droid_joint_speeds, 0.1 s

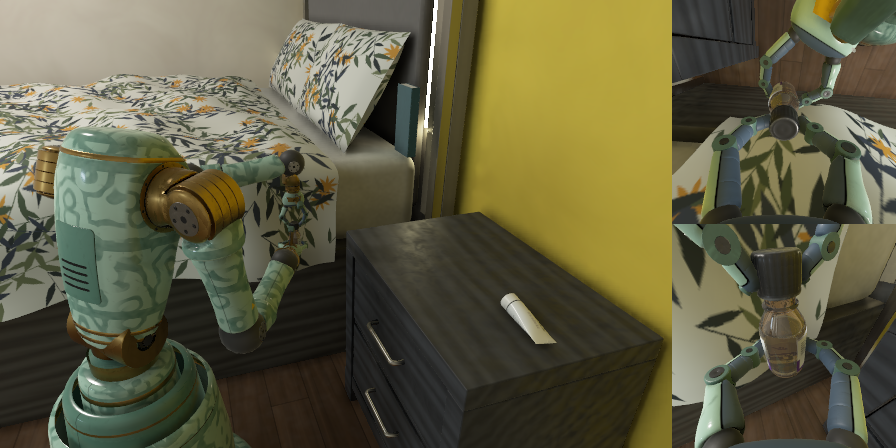R joints 18 3 -15 94 28 -19 66, 526 -43 589, 90 39 -20, 40 -92 0, 24, tips 0 -18 96, 0 18 96. L joints 81 -5 -59 50 51 -97 2, 527 -43 641, 0 0 -100, -73 69 -1, 16, tips 0 14 95, 0 -13 95. Torso joints 131. Camera -406 -654 1180, 80 42 -44, 46 -89 0

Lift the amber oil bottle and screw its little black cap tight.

[0.00, 0.01, -0.01, -0.02, 0.01, 0.02, 0.00, 0.89, 0.000, 0.000, 0.000, 0.000, 0.000, 0.000, 0.22, 0.07, -0.55, -0.11, 0.55, 0.26, -1.87, 0.98, 0.000, 0.000, 0.000, 0.000, 0.000, 0.000, 0.004]
